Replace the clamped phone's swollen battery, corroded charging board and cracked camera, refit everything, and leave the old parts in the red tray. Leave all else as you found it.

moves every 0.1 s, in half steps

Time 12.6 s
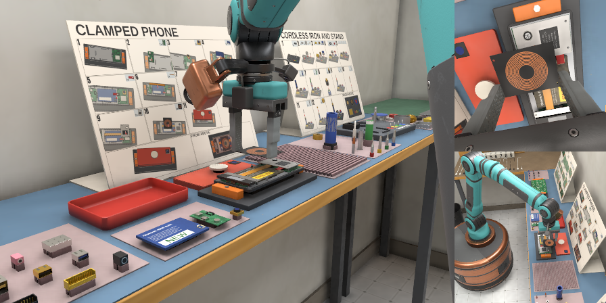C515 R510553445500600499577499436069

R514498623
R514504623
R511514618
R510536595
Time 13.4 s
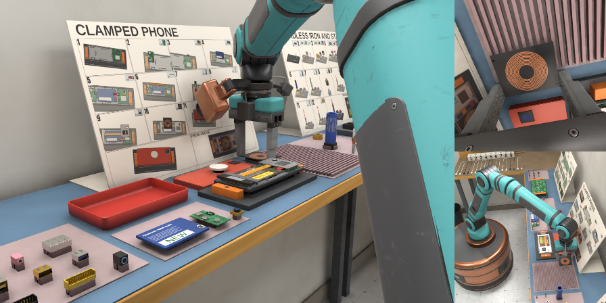C515 R512564474500600499577500436069

hold
R501500498
hold
hold
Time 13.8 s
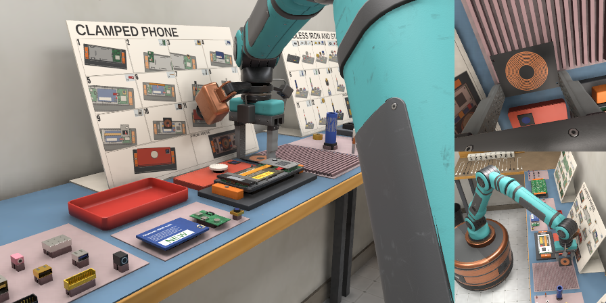C515 R512565474500600500577500436069

R501496498500500500510
R501496498500500500508
hold
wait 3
R500478496
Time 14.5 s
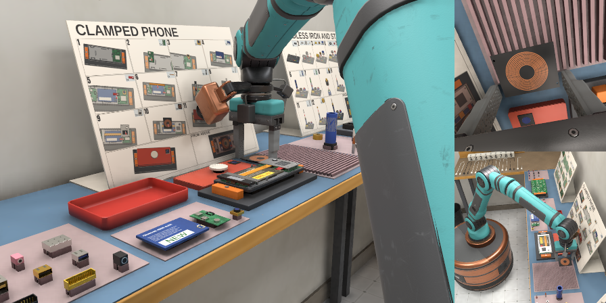C515 R512565475500600499577500436077

R502458490
R507440468
R514436441500500500497
R517450412500500500497
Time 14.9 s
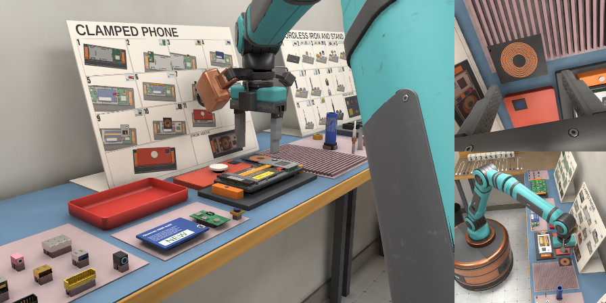C515 R513556470500600499577500436074

R522468396
R522488390
R523498395
R516506416
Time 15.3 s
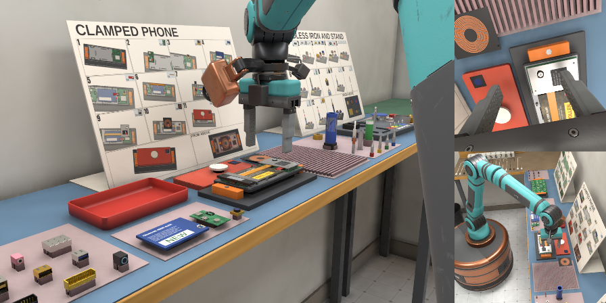C515 R517553451500600500577500436074

R510510439500500500500
R505508467
hold
R502498494
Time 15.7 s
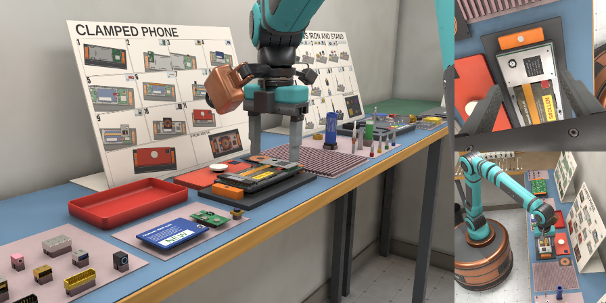C515 R519555444500600500577500436074

hold
hold
R501506498
R501516498
R501520498
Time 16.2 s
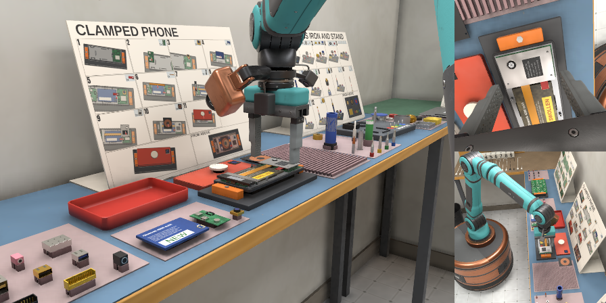C515 R519556443500600500577500436074

R501516498
hold
hold
R499498497
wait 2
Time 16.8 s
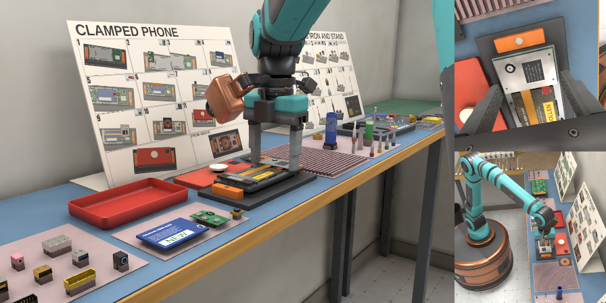C515 R519559443500600500577500436074

R501498498502500501484
hold
hold
R501496498
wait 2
R501490498500500500504
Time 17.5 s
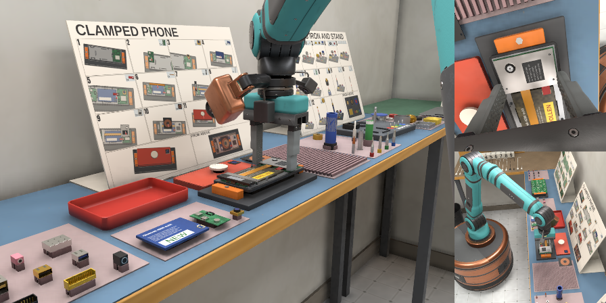C515 R519559443500600500577500436065

R501484498
R501478498
R502478496
R502482496
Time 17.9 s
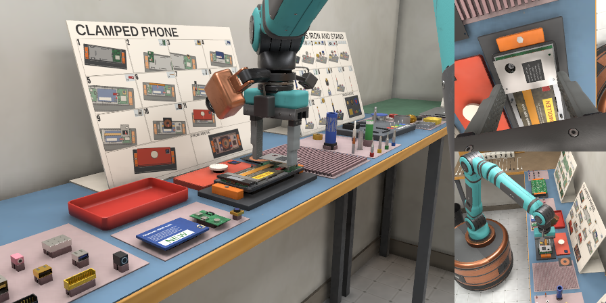C515 R519556444500600500577500436065

hold
R501496498
hold
hold
R517488507
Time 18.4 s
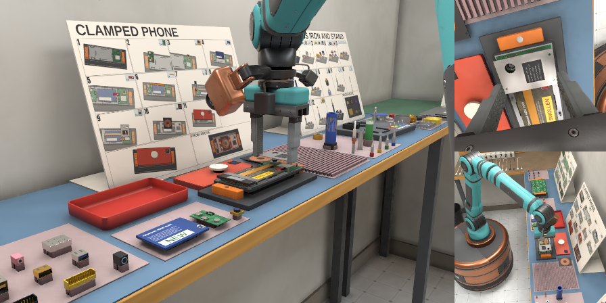C515 R519555443500600500577500436065

R539480516
R570484534
R591500542
R583532541
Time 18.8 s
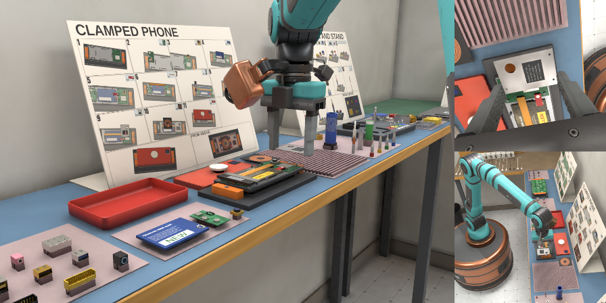C515 R527553448500600500577500436065

R563556531
R533560514
R514546504
R503522497
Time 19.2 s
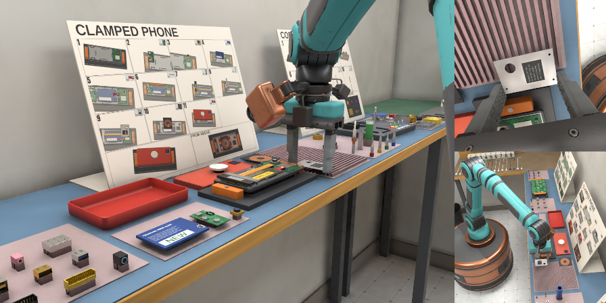C515 R537564453500600500577500436065

hold
hold
hold
R501498498500500500510
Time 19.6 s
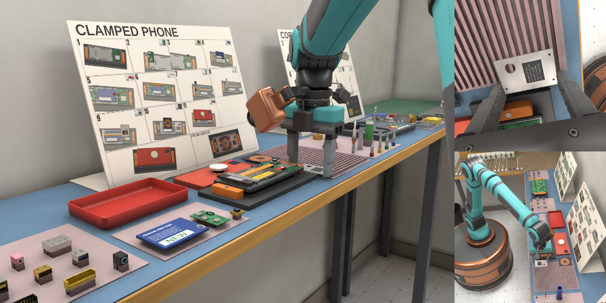C515 R537565453500600500577500436065

R501498498500500500508
hold
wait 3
R499476497
R494456493
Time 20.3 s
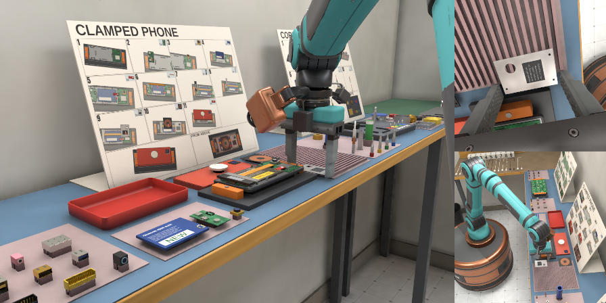C515 R537564453500600500577500436073

R474438478
R453436461500500500506
R431450443
R418468431
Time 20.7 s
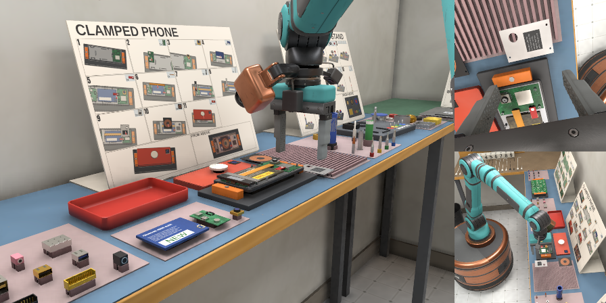C515 R530554448500600500577500436079

R412488426
R410494425
R412498426
R417500428
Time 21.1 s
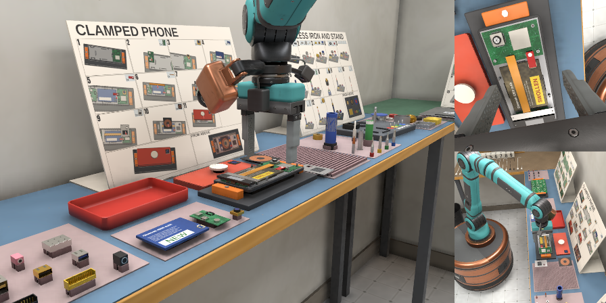C515 R516553436501600500577499436079

R433506442
R454510459
R474508478
hold
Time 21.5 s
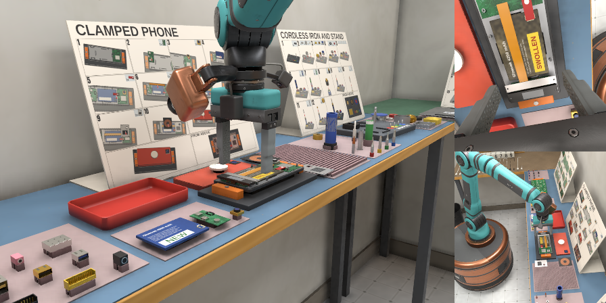C515 R505555426501600500577500436079

hold
hold
R501506498
R501516498
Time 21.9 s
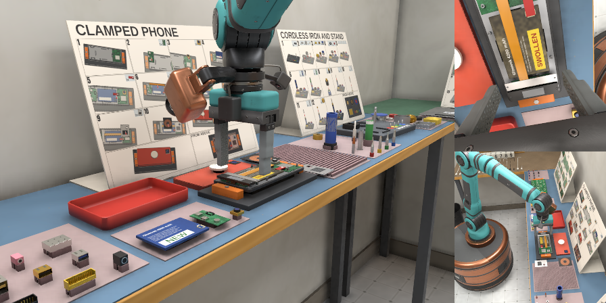C515 R504556426500600500577500436079

R501520498
R501516498
hold
hold
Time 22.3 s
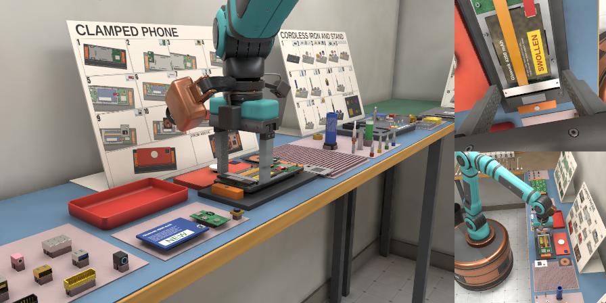C515 R504559426500600500577500436079

hold
R502500496
hold
hold
hold
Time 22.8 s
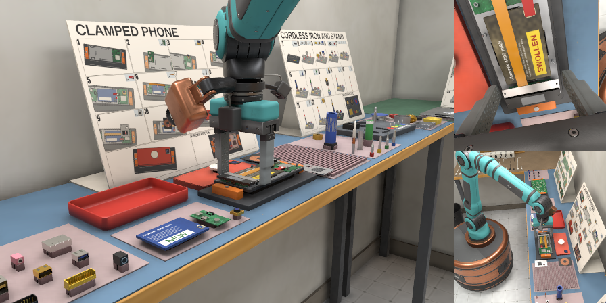C515 R504559426500600500577500436079

R499498497502500501483
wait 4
R501498498500500500504
hold
hold
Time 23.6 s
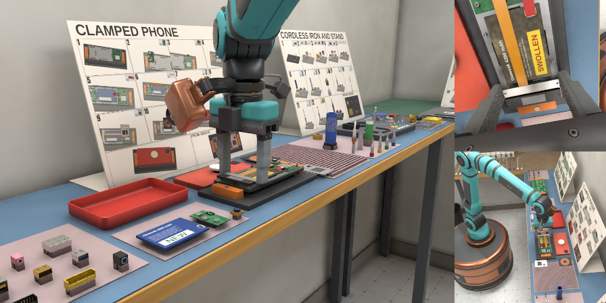C515 R504559426500600500577500436069

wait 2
R501492498
R501486498
R501478498
R501476498
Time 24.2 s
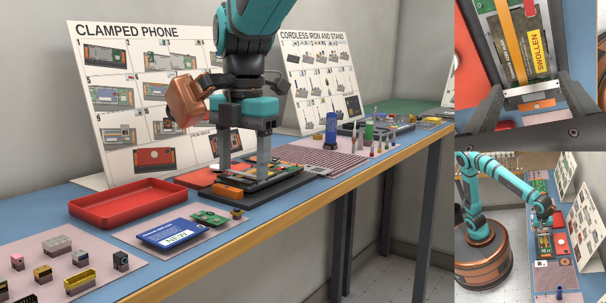C515 R504557426500600500577500436069

R502482496
hold
hold
hold
R495488513
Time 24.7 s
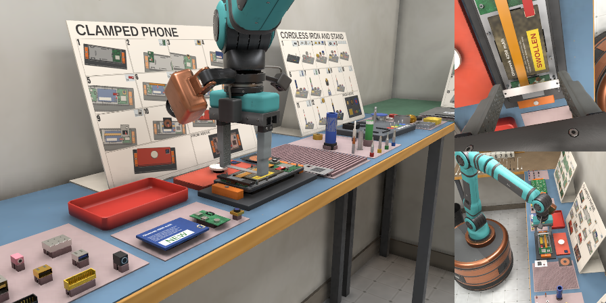C515 R504556426500600500577500436069

R488480530
R478480558
R470488581
R464498597
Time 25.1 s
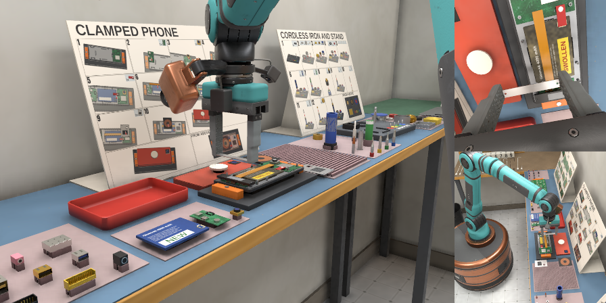C515 R499553437500600500577500436069

R463508599
R470524583
R477538560
R487540531
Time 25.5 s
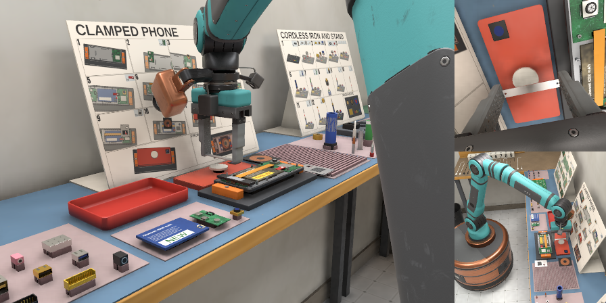C515 R494558452500600500577500436069

R495532511
R500516500
hold
hold
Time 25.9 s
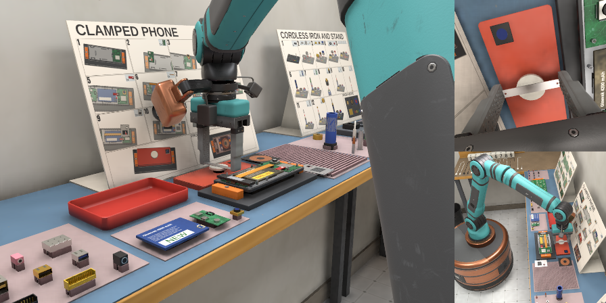C515 R493562453500600500577500436069

hold
R501496498501500498510
R502496496501500498508
hold
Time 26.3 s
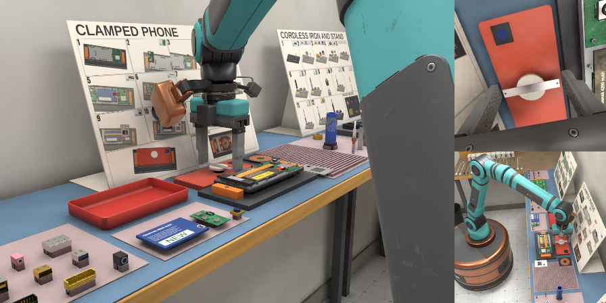C515 R493562453501600500577500436077

hold
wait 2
R500480496
R502464490
R508450464
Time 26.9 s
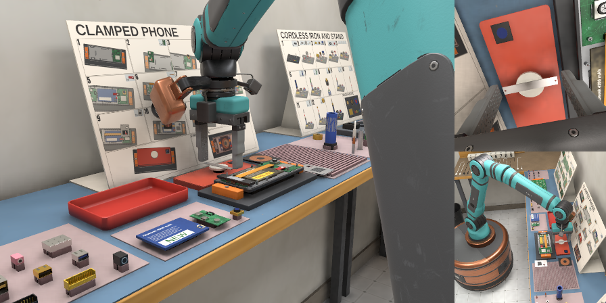C515 R493560452501600500577500436077

R514452434501500503503
R521464409
R524480397
R524496395
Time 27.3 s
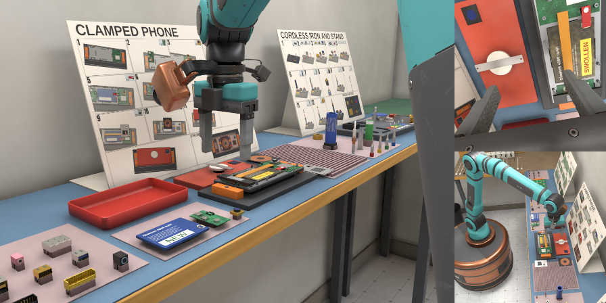C515 R497553438500600501577501436080

R522502401
R518506421
R512508444
R506508470
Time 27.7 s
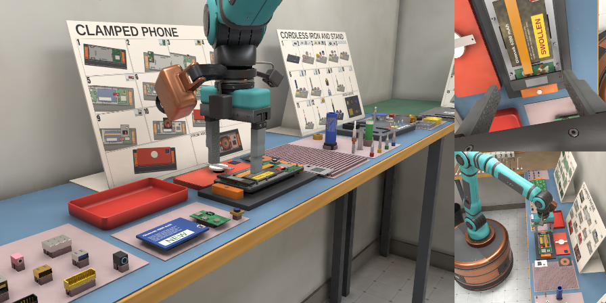C515 R500554423500600501577501436080

hold
hold
R502496496498500499500
hold
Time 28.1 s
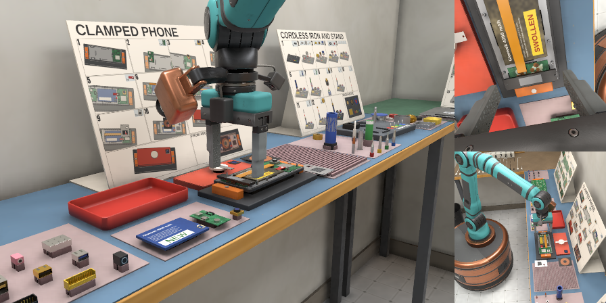C515 R501555422500600501577500436080

hold
R501506498
R501516498
R501520498
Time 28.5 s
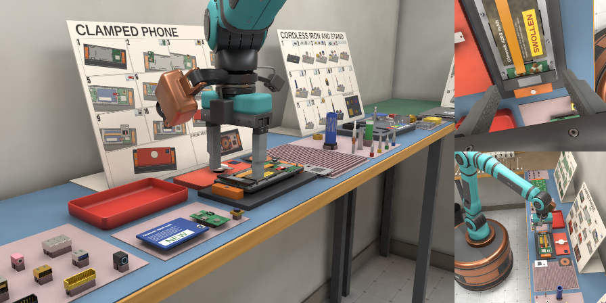C515 R501556422500600500577500436080

R501516498
R501508498
hold
hold
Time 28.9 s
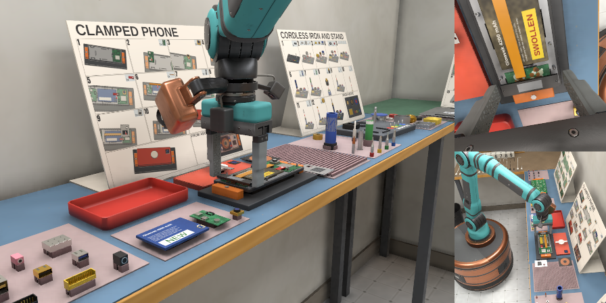C515 R501559422500600500577500436080

hold
R501496498500500500482
hold
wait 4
R501492498502500501504
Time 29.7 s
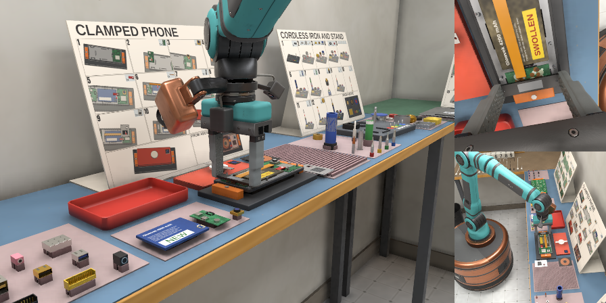C515 R501559422500600500577500436069

R501486498
R501478498
R499478497
R499484497
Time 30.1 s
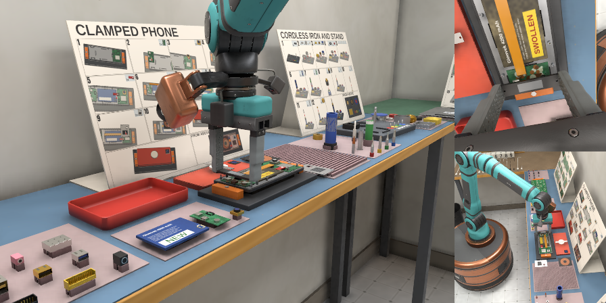C515 R501556422500600501577501436069

R502490496
hold
hold
hold
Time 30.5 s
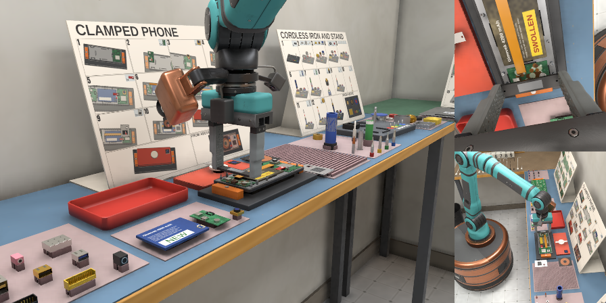C515 R501555422500600501577500436069

R511490509
R527484524
R551482545
R570488562
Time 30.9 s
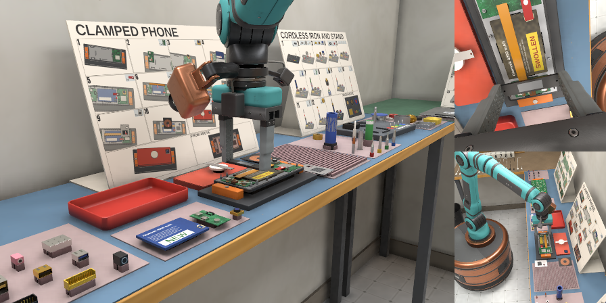C515 R506553428500600500577501436069

R582492573
R587496578
R589496578
R589498578
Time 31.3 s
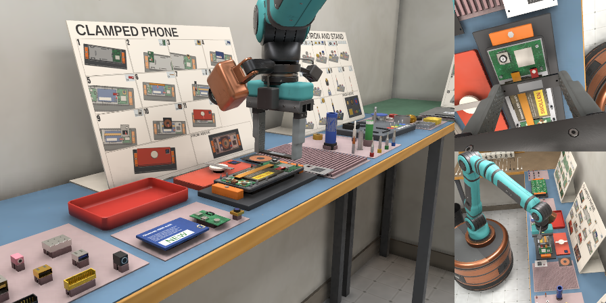C515 R522553442499600500577501436069

R589498578501500498500
R588500576
R588506576
R582516573
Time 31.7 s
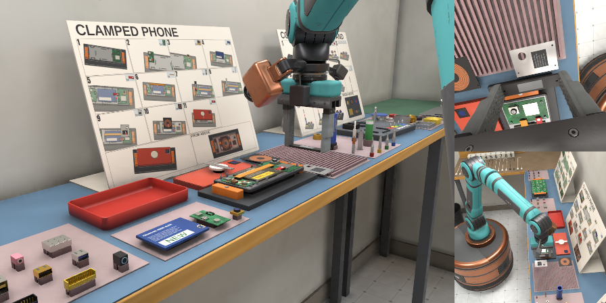C515 R538554457500600500577500436069

R565536558
R545554538
R523552518
R508538506
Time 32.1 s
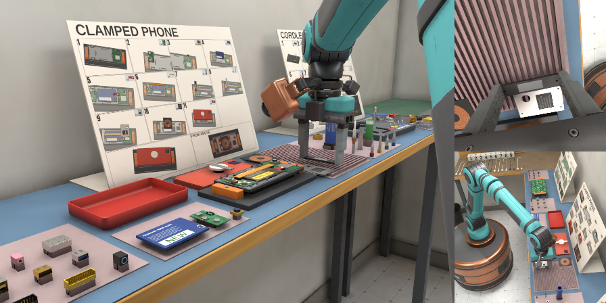C515 R545563464500600500577500436069

R503518499
hold
hold
R501498498500500500510
R501498498500500500508
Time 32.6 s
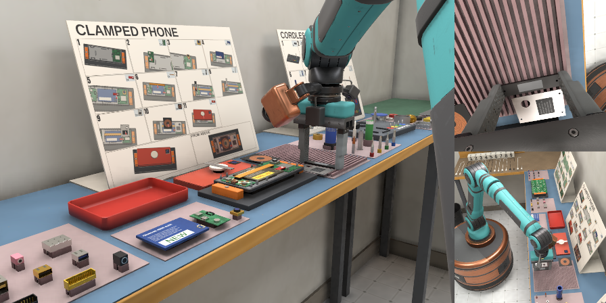C515 R545564464500600500577500436069

hold
hold
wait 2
R500478496
R492458492
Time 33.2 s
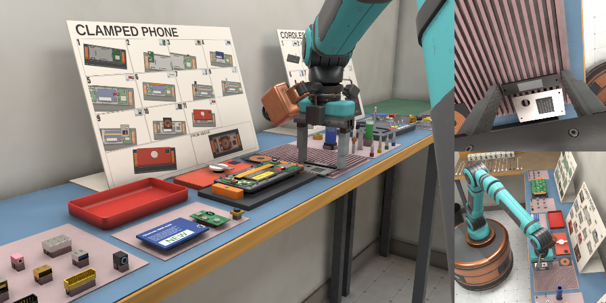C515 R545563464500600500577500436077

R471438475
R449438457500500500460
R426454439500500500460
R413472429500500500460
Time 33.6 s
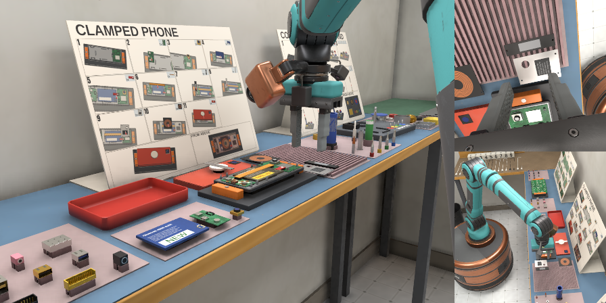C515 R535554456500600500577500436034

R406488424500500500475
R404494423
R407498426
R413502429499500502500
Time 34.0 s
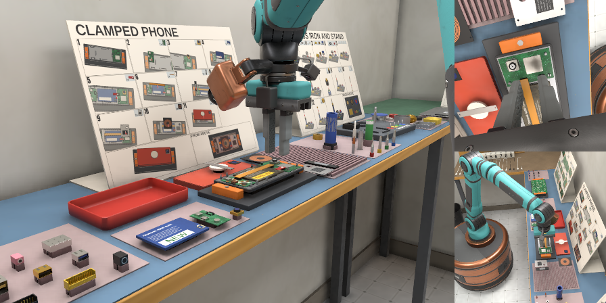C515 R518553443501600501577500436020

R429506442
R449508457
R473508476
hold
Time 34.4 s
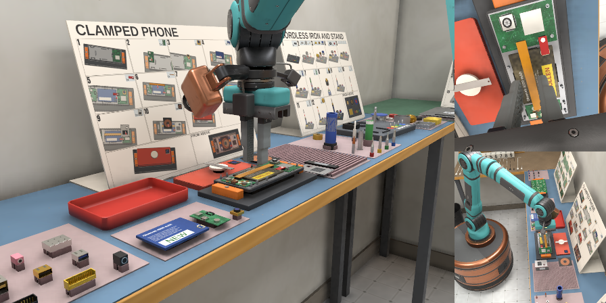C515 R510555436500600500576500436020

hold
hold
R501506498
R501516498
R501520498
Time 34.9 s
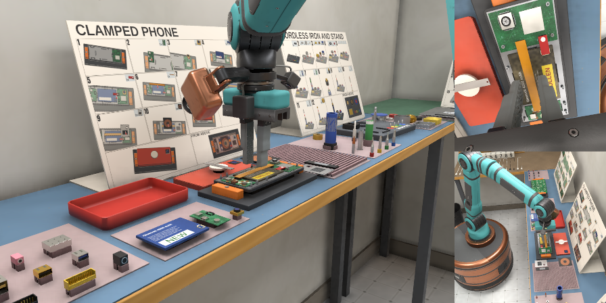C515 R509556436500600500577500436020

R501516498
R501508498
hold
hold
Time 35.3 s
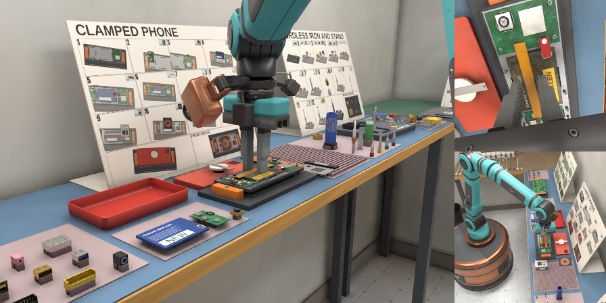C515 R509559436500600500577500436020

R501498498500500500487
hold
hold
hold
R501498498500500500496
R501498498500500500504
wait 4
R501492498
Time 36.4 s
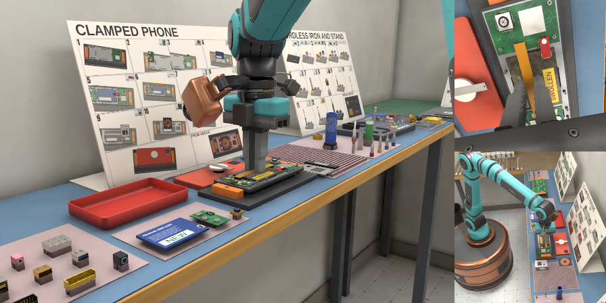C515 R509559436500600500577500436011

R501486498
R501478498
R499476497
hold
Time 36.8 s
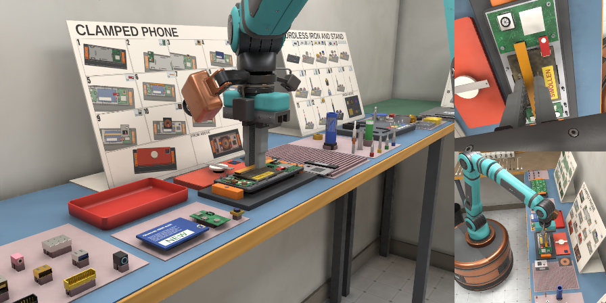C515 R509556436500600500577500436011

hold
R502496496
hold
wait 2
R508490512
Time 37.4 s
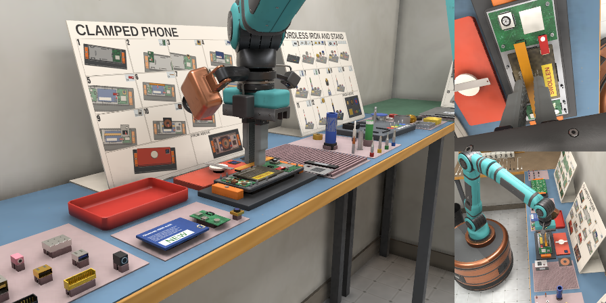C515 R509556436500600500577500436011

R518482529
R535482556
R546486576
R555494590
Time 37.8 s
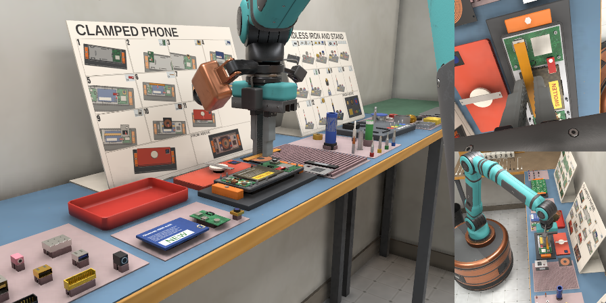C515 R513553442500600500576500436011

R559496596503500499500
R561496597
R559498596
R559504596
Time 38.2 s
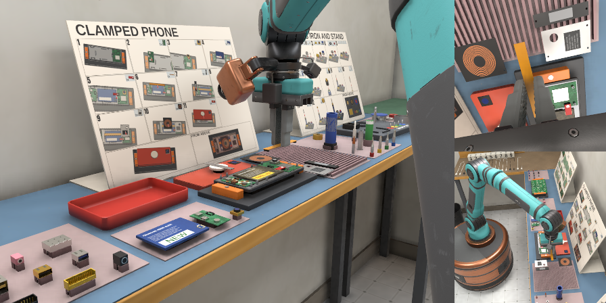C515 R525553463500600500577500436011

R555516592
R546536571
R529550549
R516546524
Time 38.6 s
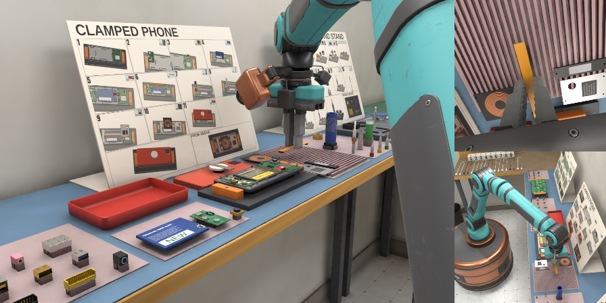C515 R533559477500600500577500436011

R506534507
R503516499
hold
R501498498
